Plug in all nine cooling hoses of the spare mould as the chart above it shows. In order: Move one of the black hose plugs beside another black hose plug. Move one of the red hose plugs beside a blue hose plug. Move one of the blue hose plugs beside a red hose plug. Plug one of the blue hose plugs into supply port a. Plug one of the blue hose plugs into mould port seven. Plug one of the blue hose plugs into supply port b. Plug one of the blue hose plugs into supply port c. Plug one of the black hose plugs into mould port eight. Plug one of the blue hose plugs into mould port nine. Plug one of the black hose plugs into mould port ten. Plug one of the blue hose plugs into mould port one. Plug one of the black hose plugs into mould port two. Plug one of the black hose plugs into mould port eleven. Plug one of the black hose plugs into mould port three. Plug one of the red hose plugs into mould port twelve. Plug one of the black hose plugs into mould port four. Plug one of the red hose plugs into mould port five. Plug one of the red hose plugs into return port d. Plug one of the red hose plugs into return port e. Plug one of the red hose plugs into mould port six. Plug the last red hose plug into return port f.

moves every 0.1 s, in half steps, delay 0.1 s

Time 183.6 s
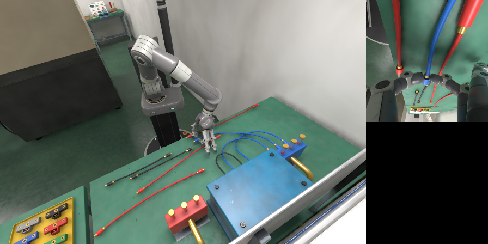C544 R496695413464589472558498418012t500481658i530616664m500516659r470617663e448565436

R564426457492454494500e482472537
R568436455491450492500r500500499e480478529
R570450455493450490500r500501499
R568466457494448489500r500499500
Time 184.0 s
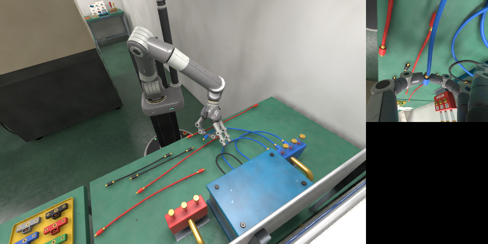C544 R511677403481589458582491444011t500481658i530618663m500515659r470616664e444559443

R567480460494448487500
R568490462496448487500
R568498462498448486500
R565500460498448486500e471526455
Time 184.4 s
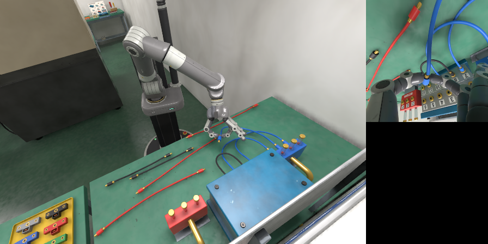C544 R527672394506588452597482481011t500481658i530618663m500515659r470615664e440559442

R565500460500448485500
R566500458501448485500
R568500455503448484500
R563500453504454486500
